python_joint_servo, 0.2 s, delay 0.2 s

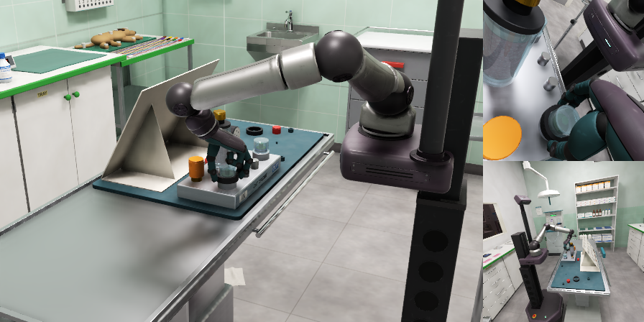R joints -76 66 -64 79 37 101 144, 401 262 86, 1 -1 -100, -71 -71 0, 50, tips 14 14 124, 24 79 126, 6 79 125, -10 43 56, -22 42 51. Torso joints 741. Base. Camera -77 1448 635, 32 -87 -37, -94 -35 0
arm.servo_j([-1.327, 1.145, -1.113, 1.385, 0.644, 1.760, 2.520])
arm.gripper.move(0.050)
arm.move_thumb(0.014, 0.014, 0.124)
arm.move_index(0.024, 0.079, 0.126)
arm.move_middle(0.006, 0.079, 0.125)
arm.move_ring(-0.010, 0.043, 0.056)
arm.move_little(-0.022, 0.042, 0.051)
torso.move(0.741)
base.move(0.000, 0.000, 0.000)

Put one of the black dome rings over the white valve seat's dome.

arm.servo_j([-1.255, 1.148, -1.108, 1.367, 0.759, 1.837, 2.698])
arm.gripper.move(0.035)
arm.move_thumb(0.016, 0.026, 0.123)
arm.move_index(0.024, 0.075, 0.125)
arm.move_middle(0.006, 0.074, 0.124)
arm.move_ring(-0.011, 0.043, 0.056)
arm.move_little(-0.021, 0.041, 0.051)
